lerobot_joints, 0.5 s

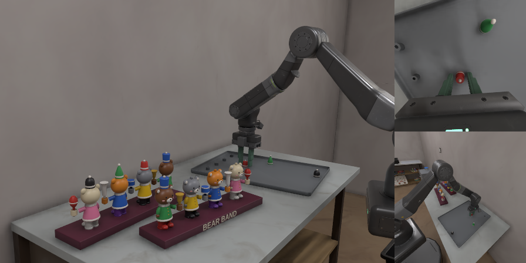R joints 18 60 66 0 54 89, 622 -252 20, 0 0 -100, -96 29 0, 33. Torso joints 441. Base. Camera 254 1192 458, 37 -91 -21, -93 -38 2
{"j1.pos": 18.0, "j2.pos": 60.4, "j3.pos": 65.6, "j4.pos": -0.1, "j5.pos": 53.9, "j6.pos": 89.0, "grip.pos": 30, "t1.pos": 441.1, "forward.pos": 0.0, "left.pos": 0.0, "turn_left.pos": 0.0}

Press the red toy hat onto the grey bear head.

{"j1.pos": 18.0, "j2.pos": 60.0, "j3.pos": 65.6, "j4.pos": -0.1, "j5.pos": 54.5, "j6.pos": 88.7, "grip.pos": 15, "t1.pos": 441.2, "forward.pos": -0.1, "left.pos": -0.1, "turn_left.pos": 0.0}
